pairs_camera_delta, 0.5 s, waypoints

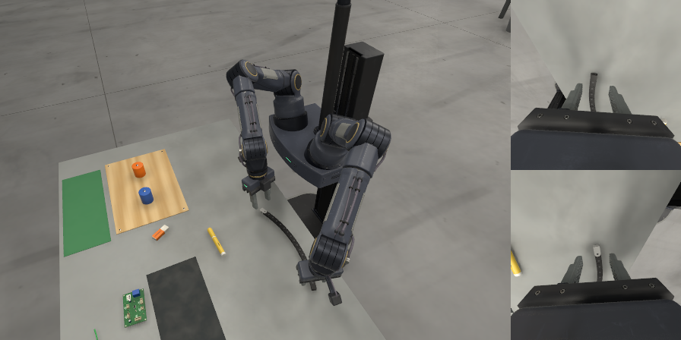R 21 110 1166, 11 79 60, 75 -46 48, 50. L 167 316 942, -1 56 83, -99 12 -9, 50. Base. Camera 930, -1 -74 -68

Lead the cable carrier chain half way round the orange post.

R: position x=+1 y=+8 z=+5 rotation rx=-0.8 ry=-3.8 rz=-3.8 | L: position x=+3 y=+6 z=+3 rotation rx=+0.4 ry=+3.6 rz=+4.2 | base forward=+0 left=+0 turn_left=+0.0
